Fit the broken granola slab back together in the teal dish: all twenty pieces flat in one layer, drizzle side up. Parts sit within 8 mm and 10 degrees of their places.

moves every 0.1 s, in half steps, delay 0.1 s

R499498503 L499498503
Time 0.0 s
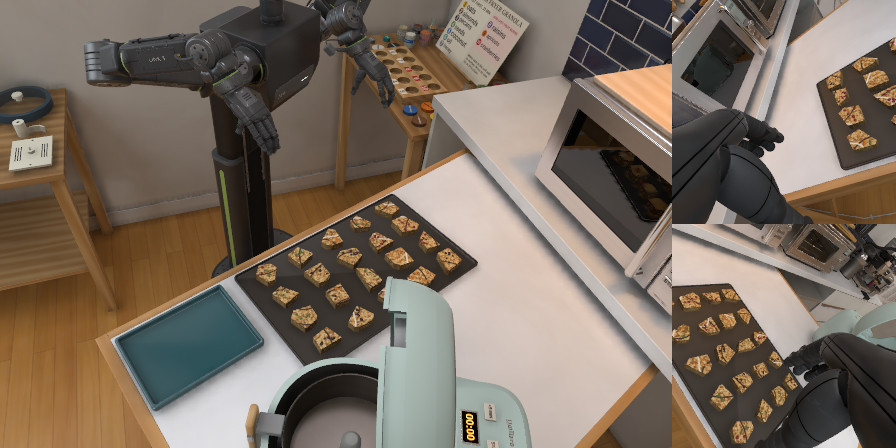C545 R467667478500600500585500447081t513490603i518589604m503590605r489590602l476588586e381648515 L531679543500600501415500553081t513510603i518411604m503410605r489410602l476412586e535612625

B503499496
B511498484
L501500502 B522495468
B532492453
L508504493 B540489441
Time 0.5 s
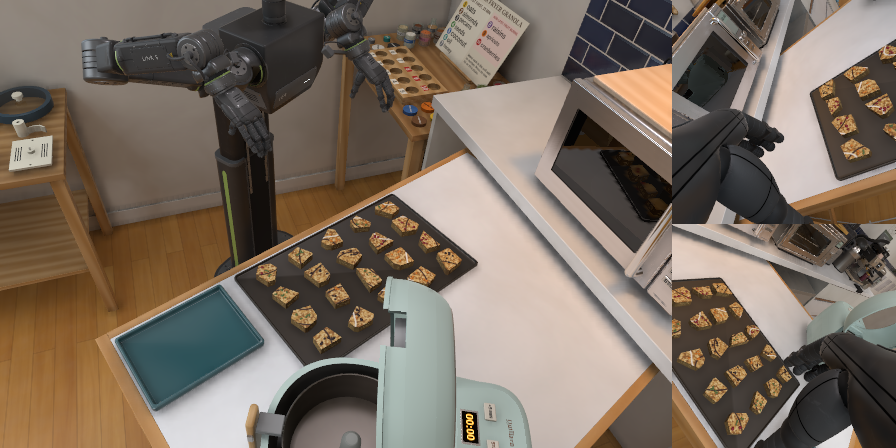C545 R462667474500600500581500442081t513490603i518589604m503590605r489590602l476588586e380648515 L531679535500600500419500558081t513510603i518411604m503410605r489410602l476412586e539612618

B545488433
B549487428
B549487428
B546487431
B541489439
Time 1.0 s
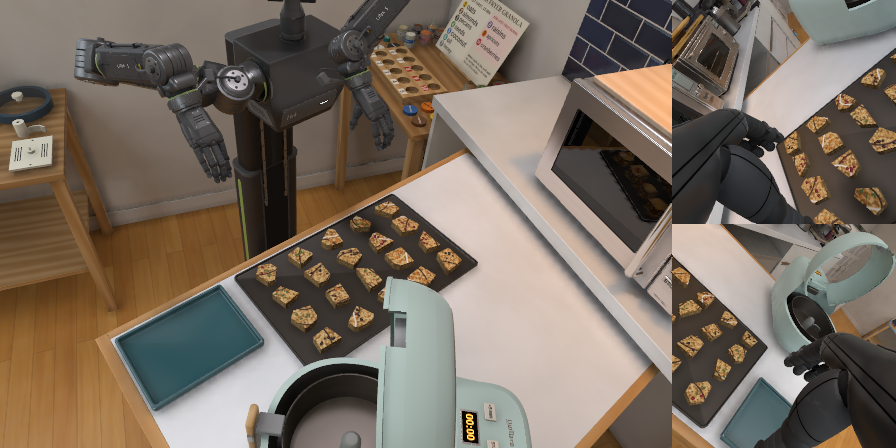C545 R445667454500600500564500423081t513490603i518589604m503590605r489590602l476588586e375648517 L527679497500600501436500577081t513510603i518411604m503410605r489410602l476412586e554612578

B534491450
B524494464
R502496511 B513497480
hold
hold
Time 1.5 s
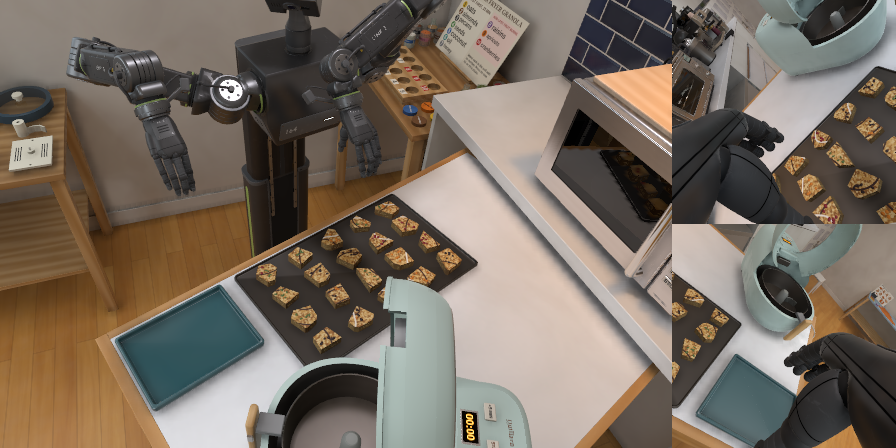C545 R432668447500600501553501415081t513490603i518589604m503590605r489590602l476588586e372648520 L519679478500600501447499585081t513510603i518411604m503410605r489410602l476412586e558612551

hold
hold
hold
hold
hold
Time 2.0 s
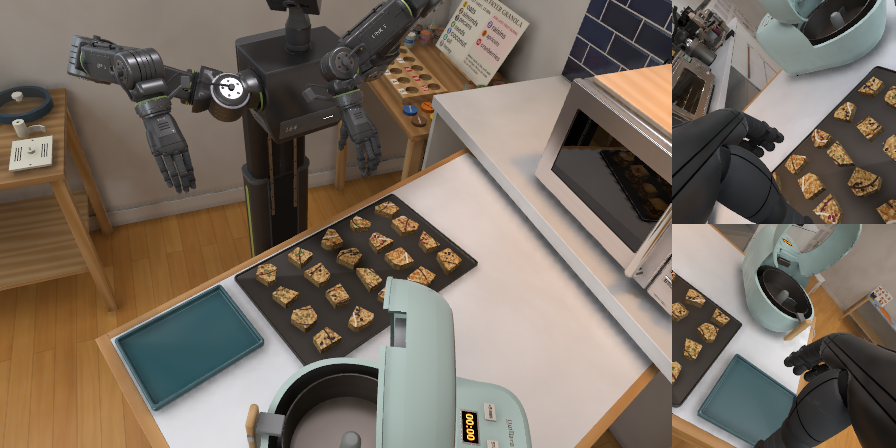C545 R432667448500600500553500415081t513490603i518589604m503590605r489590602l476588586e372648519 L519679478500600501447500585081t513510603i518411604m503410605r489410602l476412586e558612550

hold
hold
hold
hold
hold
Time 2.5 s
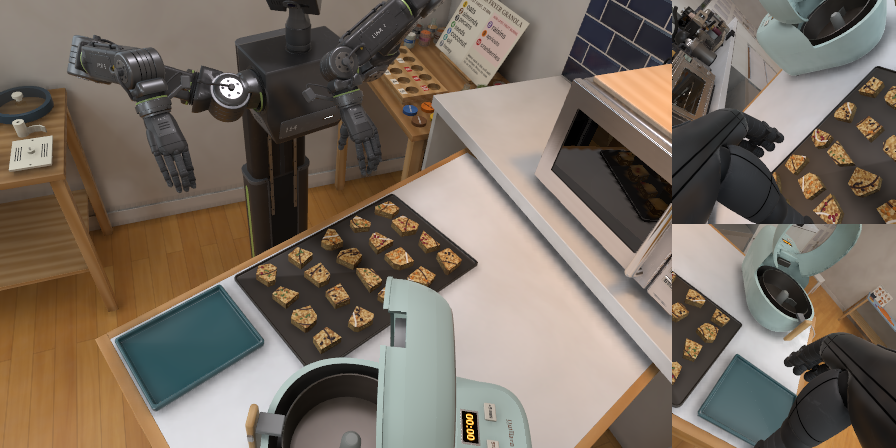C545 R432667448500600500553500415081t513490603i518589604m503590605r489590602l476588586e372648519 L519679479500600500447500585081t513510603i518411604m503410605r489410602l476412586e558612551

R501494502 L501494502
R500480504e500482500 L500480504e499482498
R501460506e500464500 L501462506e499464498
R501444506e500448500 L501444506e500448500
R500434504e501442497 L500434504e498442501
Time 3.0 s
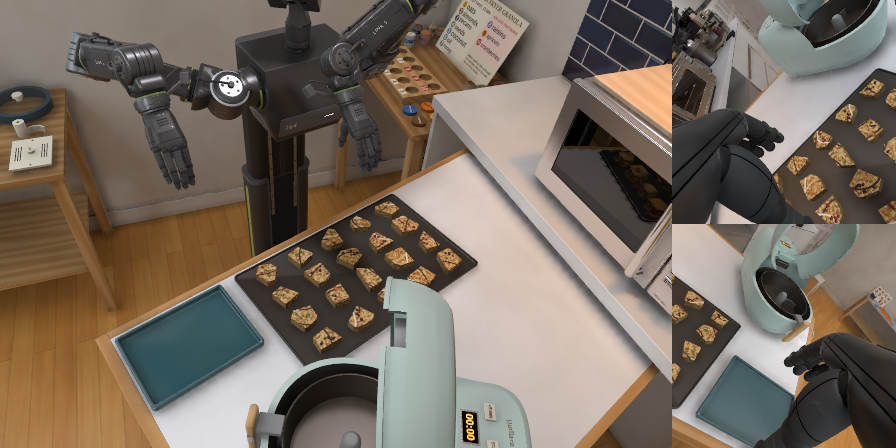C545 R432665448500600500553500415081t513490603i518589604m503590605r489590602l476588586e372646519 L519677479500600501447500585081t513510603i518411604m503410605r489410602l476412586e558610551

R500432504e501442497 L502432503e498442501
R501438502e501444497 L501440502e499444498
R502456503e498450501 L501456502e497448495
L500476504
L500490504
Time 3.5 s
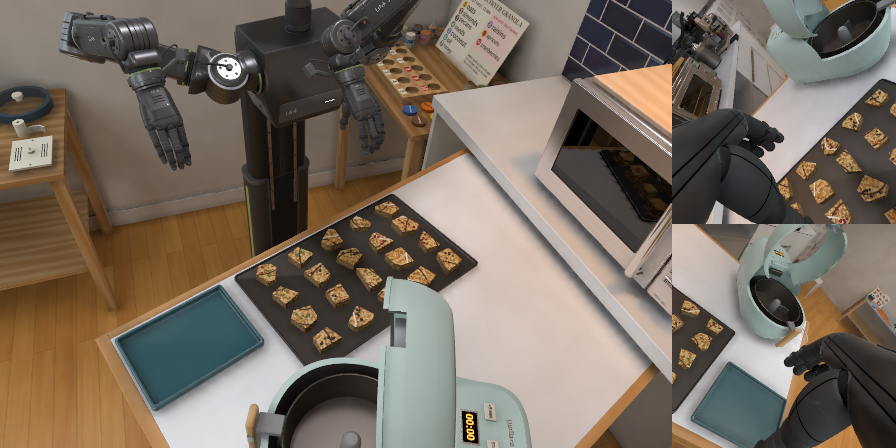C545 R432652448500600500553500415081t513490603i518589604m503590605r489590602l476588586e372635519 L519664479500600501447500585081t513510603i518411604m503410605r489410602l476412586e558599551

R500496504
hold
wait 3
Ri499500500m500490501r500495501l500499500
Ri497500500m500463490r500472498l501485506
Ri496500500m501450470r501448478l504459500
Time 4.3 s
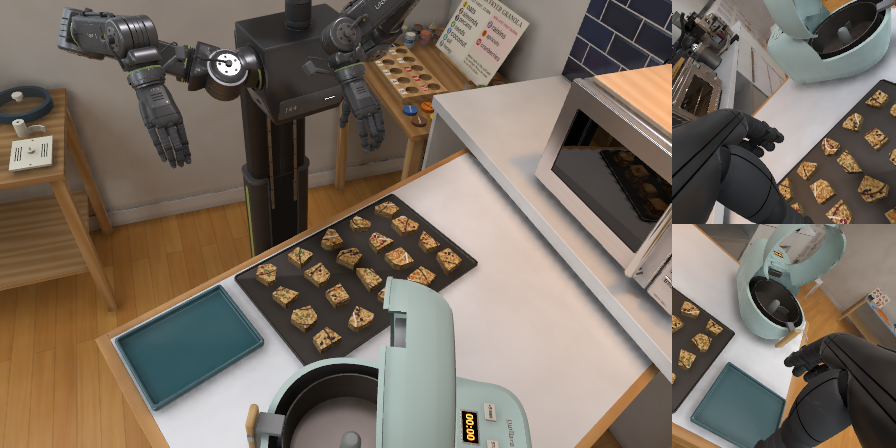C545 R432652448500600500553500415081t513490603i517589604m503584606r489587603l476587586e372633519 L519664479500600501447500585081t513510603i518411604m503410605r489410602l476412586e558597551

Ri496500500m502462462r502453460l506447479
Rm502483470r501474458l504462462
Rr501493477l501485465
Rm500498494r501499490l501499484
Rm500499496r500500496l501500495
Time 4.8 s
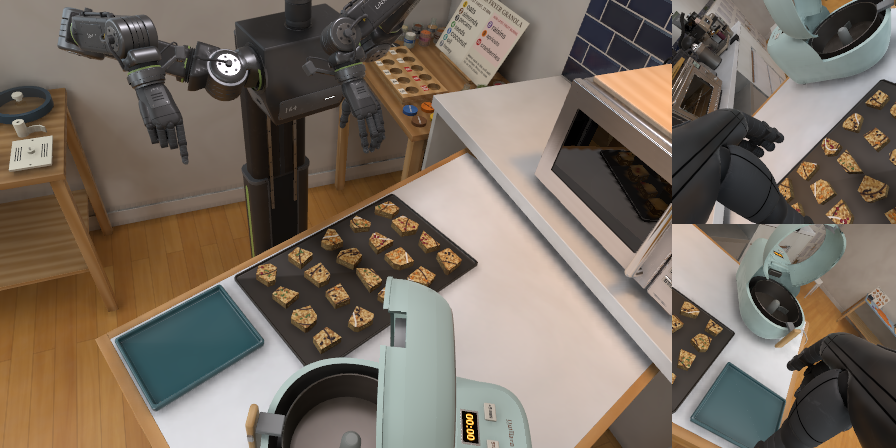C545 R432652448500600500553500415060t513490603i513588604m505537566r492534559l481532554e372633519 L519664479500600501447500585081t513510603i518411604m503410605r489410602l476412586e558597551

Rm500500497l501501497
R498502501501500497500l500500498
R495510496503500494500r500500499e494518494
R489520490506498487500l500500499e490536487
R487532482510496481500e487554478
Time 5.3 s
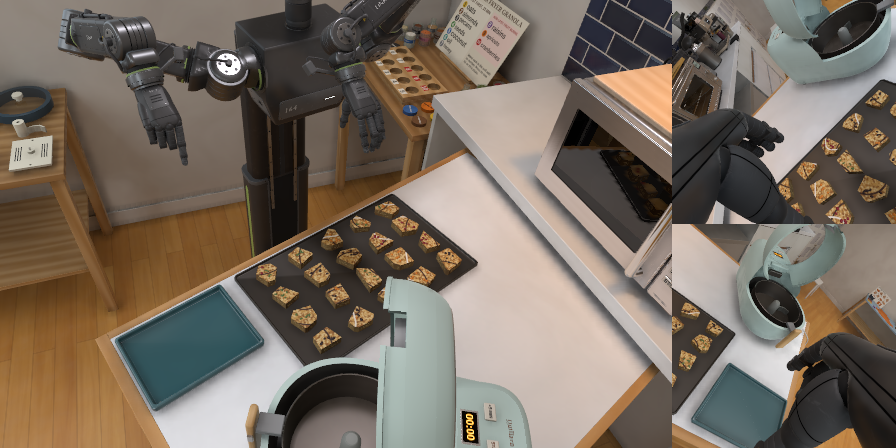C545 R432652448501600501553500415060t513489603i513588604m505537562r491534556l482532551e372634519 L519664479500600500447500585081t513510603i518411604m503410605r489410602l476412586e558597551

R490546476514494476500e486568469
R498558469516490472500e490580455
R512568465519486473500e496588442
R531574461520482475500e505586430
R550576459521476476500e516580417
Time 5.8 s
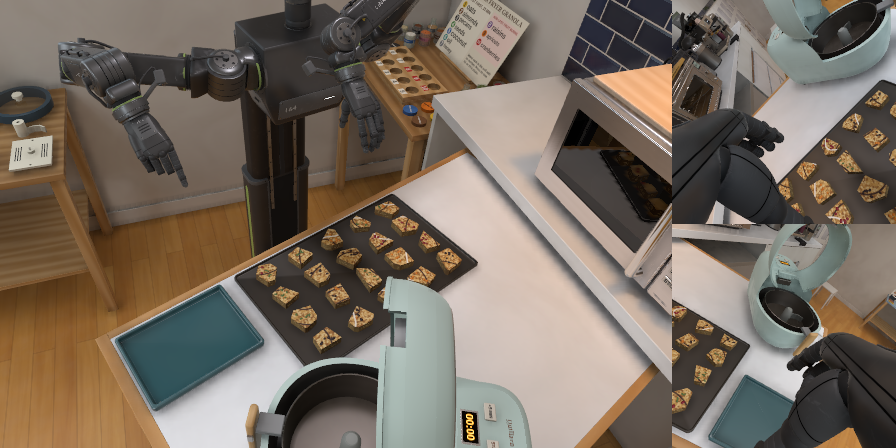C545 R432663442519597512558499419060t513489603i513588604m505537562r492534555l482533550e369647512 L519664479500600500447500585081t513510603i518411604m503410605r489410602l476412586e558597551

R568572458519470482500e528568409 Le498500497
R581566460516466488500e539550403 Le498500497
R586556464511466496500e546530404 Le498500497
R586548469507466505500e549508409
R576536472503468510500
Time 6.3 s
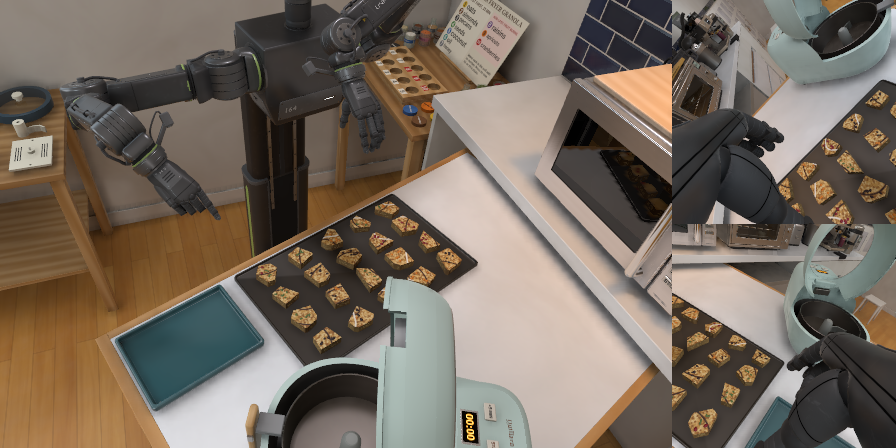C545 R445677433525592529574502432060t513489603i513588604m505537562r492534555l482533550e375660495 L519664478500600500447500585081t513510603i518411604m503410605r489410602l476412586e558597551

R564526474500472516500
R549516476498478517500e548474440
R534508478495482519500e540458454 Le499496494
R521502481494486517500e534454466
R509496483494492517500e525454479
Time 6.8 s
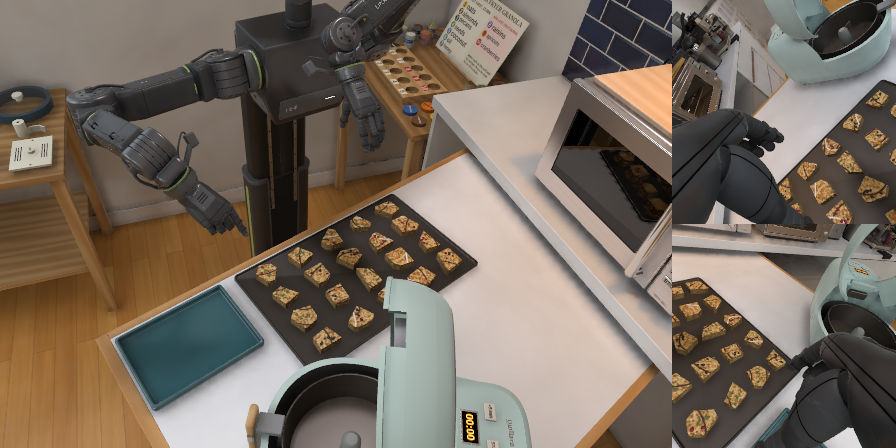C545 R456682428511594533583510446060t513489603i513588604m505537562r492534555l482533550e384657481 L519664479500600500447500585081t513510603i518411604m503410605r489410602l476412586e558596551

R501494486495494515500e516464488
R498494492496498509500e513476490
Re505486497
hold
R499498503498500501500
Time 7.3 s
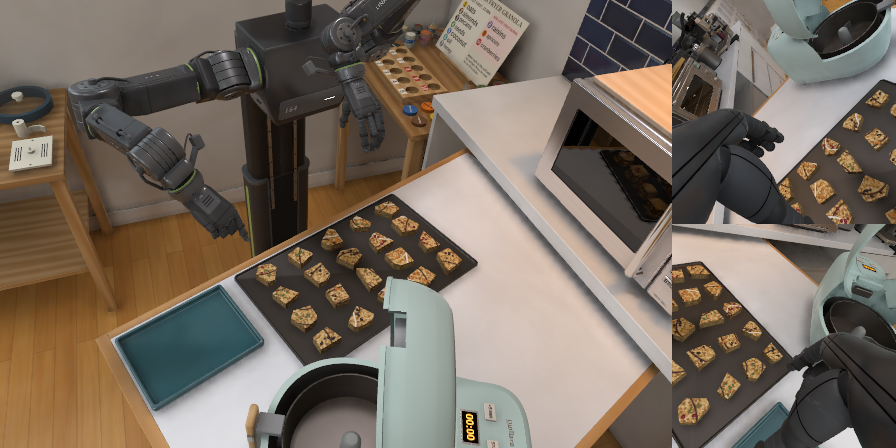C545 R456681425502595531585515449060t513489603i513588604m505537562r492534555l482533550e387650478 L519664479500600500447500585081t513510603i518411604m503410605r489410602l476412586e558597551

hold
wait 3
R501498506
R502496508
hold
hold
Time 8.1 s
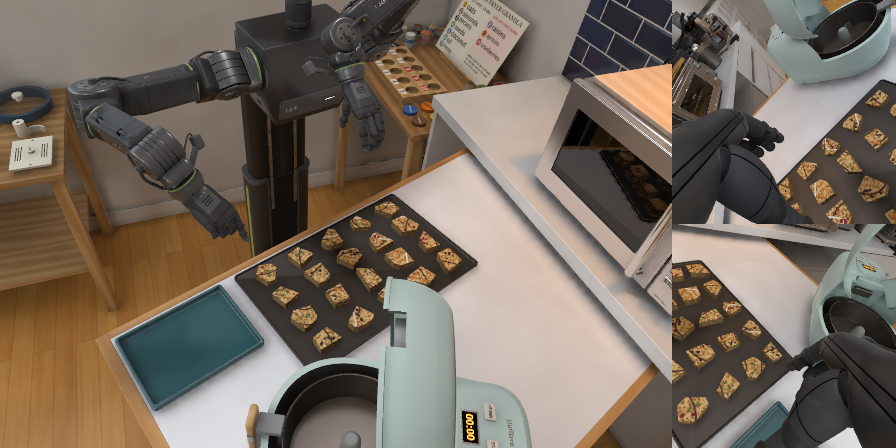C545 R456681425501595530585515449060t513489603i513588604m505537562r492534555l482533550e387650478 L519664479500600501447500585081t513510603i518411604m503410605r489410602l476412586e558597551

hold
R510494517500498504500t500503501i500497501 L514500513
R524488533501496506500t500508501i500492501 L530504524
R542480556503494512500t500511501i500489501 L555508539
R561474578505492516500t500506500i500497500 L581512555
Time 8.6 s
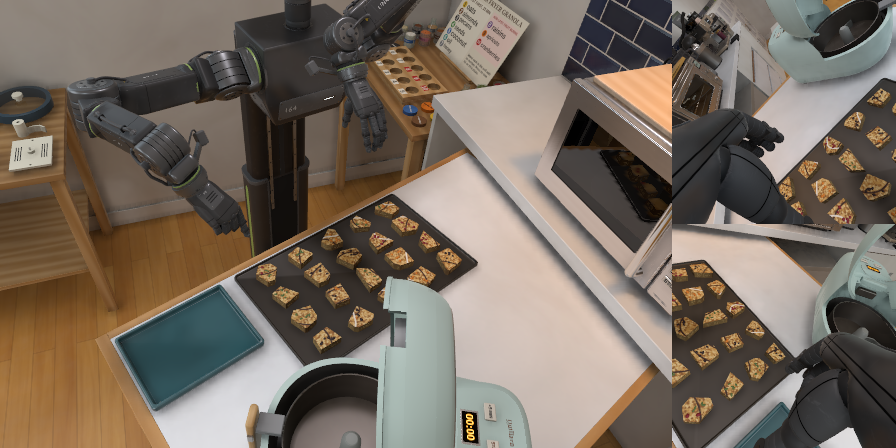C545 R458680428499595531585517450052t513495604i513581606m505537562r492534555l482533550e387650478 L521664480500600500447500585081t513510603i518411604m503410605r489410602l476412586e560597552

R579466600506488522500t500504500 L603514570e579512577
R592460618505486525500t500504500i500500499 L619518581e589520594
R598458628507486528500i500497499 L629520587e595530607
R599458630507486528500i500496500 L631522590e603548614
R592462622506486526500t500507500i500495500 L632522592e612578617
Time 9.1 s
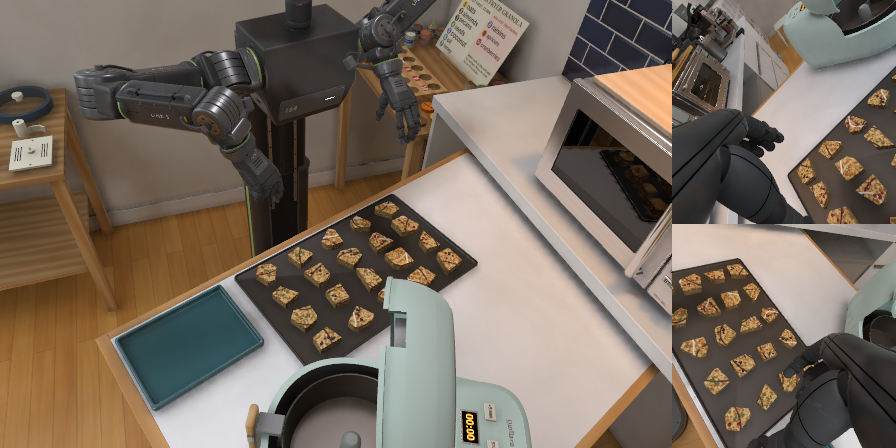C545 R474673448482593533585532458042t513502604i513577605m505537562r492534555l482533550e394641474 L543667494500600500447500585081t513510603i518411604m503410605r489410602l476412586e576600567

R581466608505488525500t499500500i500499500e581412485 L634522591
R565472587504490519500t500499500e571420495 L634524591
R548478567504492514500e558430504 L633524589
R529488541e538454506 L631522590e567648635
R513494522 L628522590
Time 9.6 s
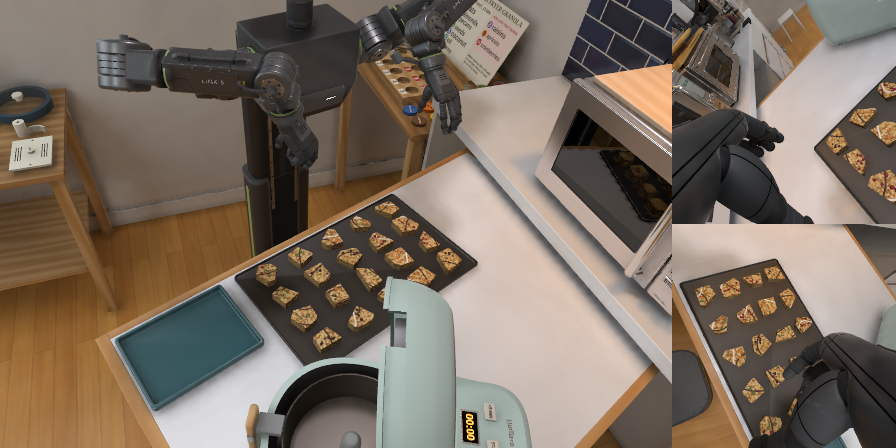C545 R488668466466588533582545465040t513503605i513575605m505537562r492534555l482533550e408624472 L570672511500600500447500585081t513510603i518411604m503410605r489410602l476412586e596617593

L620522583
R499498503 L607520572
L584516557
L565510543
L539506528
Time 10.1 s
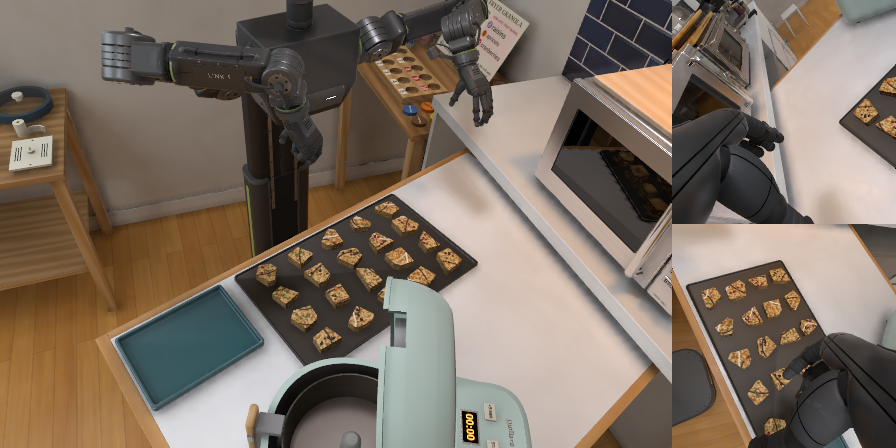C545 R489667468465587534582546466040t513503605i513575605m505537562r492534555l482533550e410621472 L591675525499600500447500585081t513510603i518411604m503410605r489410602l476412586e602646615

hold
hold
hold
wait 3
R496500500 L498498504
L498496504
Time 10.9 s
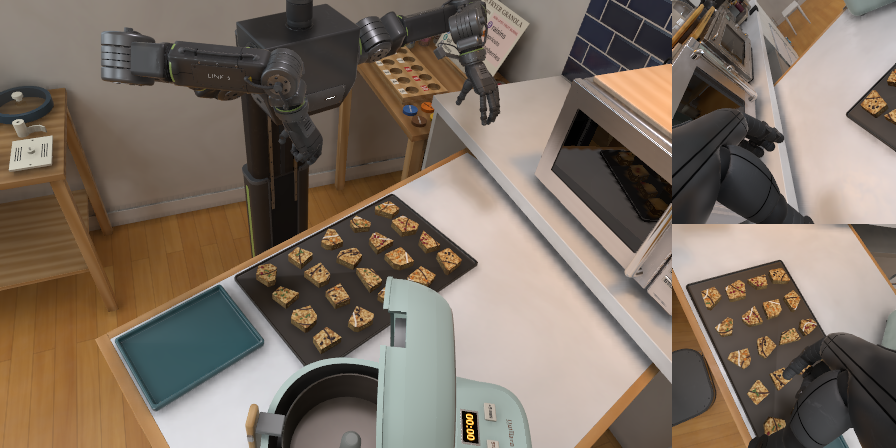C545 R489667468465587534582546466040t513503605i513575605m505537562r492534555l482533550e410621472 L595676528500600500447500585081t513510603i518411604m503410605r489410602l476412586e601652619

hold
hold
L497498502498500501500
hold
hold
hold
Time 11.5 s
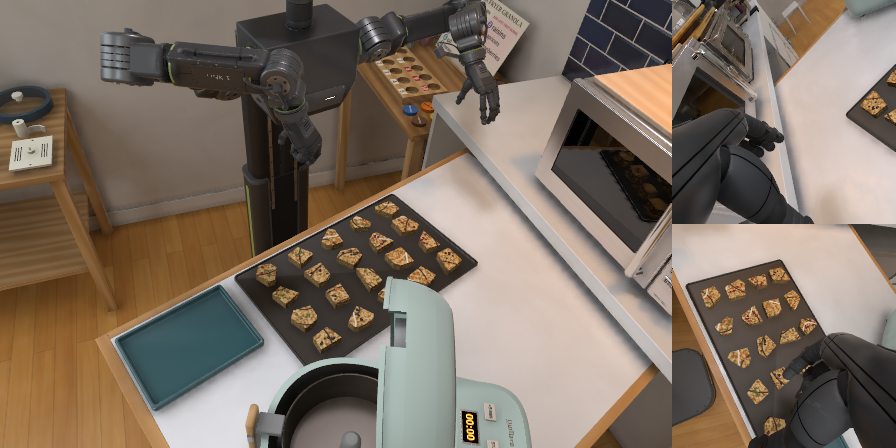C545 R488667468465587534582546466040t513503605i513575605m505537562r492534555l482533550e410621472 L595676528500600500447500585081t513510603i518411604m503410605r489410602l476412586e601652619

R497512499498502497500t500501500i500499500
R497528499498506492500t500507500i500491500m500500499
R496554498495510487500t500502500i500497500m499500500
R495580496493514483500t500504500i500495500m499500500
R496612493489518477500t499500500i500502500m500500501e457576486
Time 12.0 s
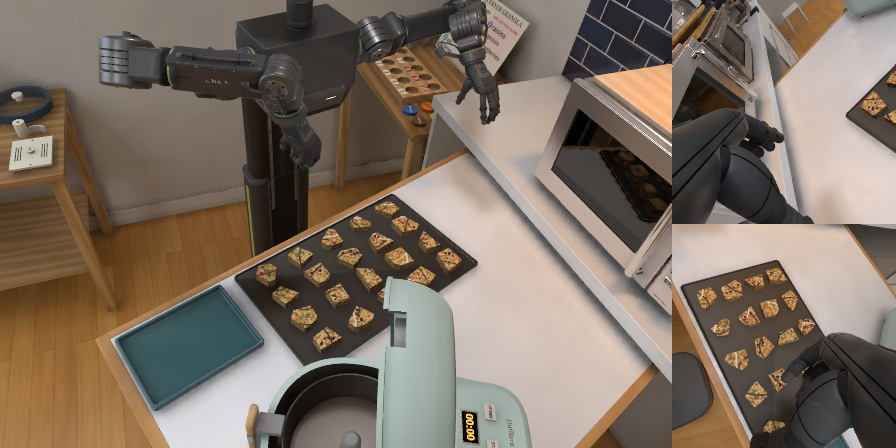C545 R489670467467588533582544464035t513506605i513571605m505537562r492534555l482533550e408624472 L595676528500600500447500585081t513510603i518411604m503410605r489410602l476412586e601653619

R496636493488520472500e450606483
R498654492486522469500t500499500e450622485
R498662492484524468500e452624493
R499670494482526469500e462614499
R498674497482526469500e471606503
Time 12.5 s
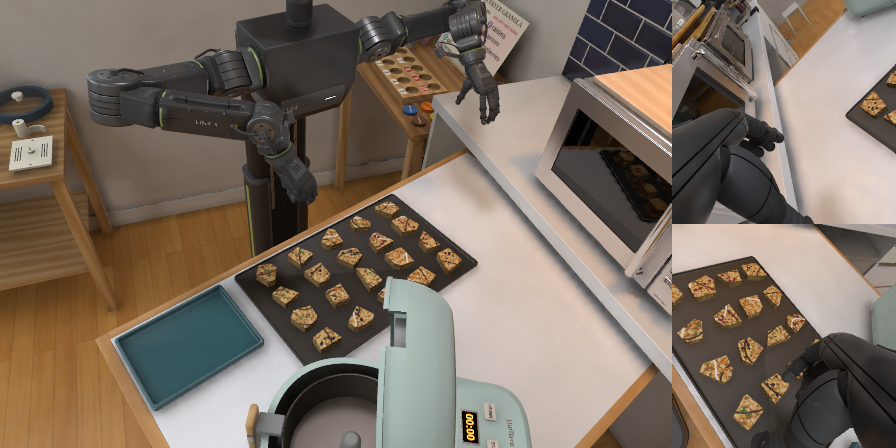C545 R489698465488595529582526449035t512507605i513572605m505537563r492534555l482533550e400642469 L595676528500600500447500585081t513510603i518411604m503410605r489410602l476412586e601653619

R497666499483522471500e480586502
R496650500485518474500
R496624500486514480500
R497596502489512485500
R499560503
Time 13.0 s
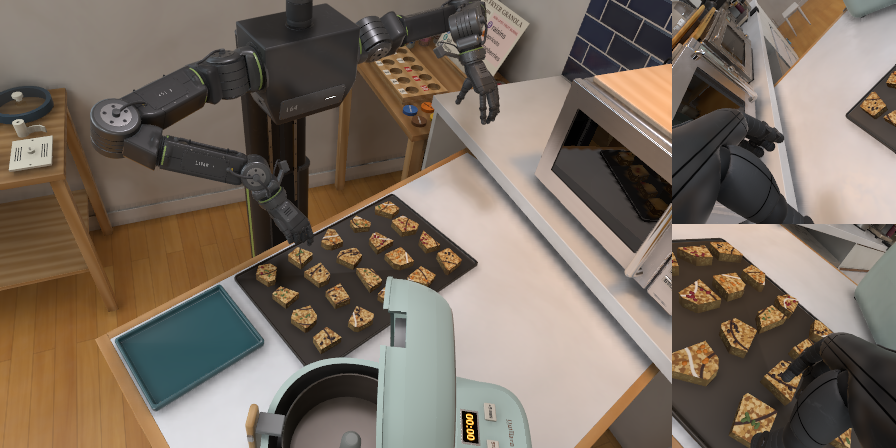C545 R490729463509598519576505436035t512507605i513572605m505537563r492534555l482533550e396659469 L595676528500600500447500585081t513510603i518411604m503410605r489410602l476412586e601652619

R499532503
R498512501498502497500
hold
hold
hold
